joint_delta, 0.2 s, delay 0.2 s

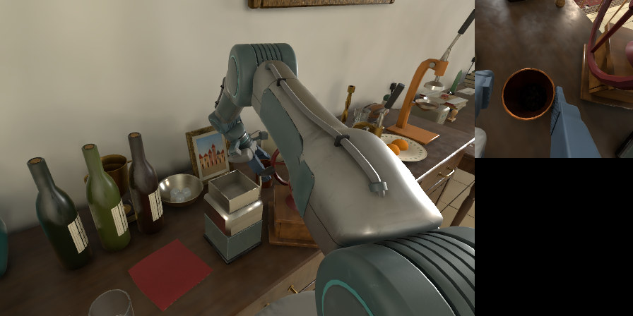R joints -22 75 56 -35 68 -48, 690 131 55, -1 -57 -82, -100 1 0, 90. Torso joints 361. Camera -95 128 616, 84 11 -53, 14 -99 2

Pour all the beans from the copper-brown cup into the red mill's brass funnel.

R501499503500494501460
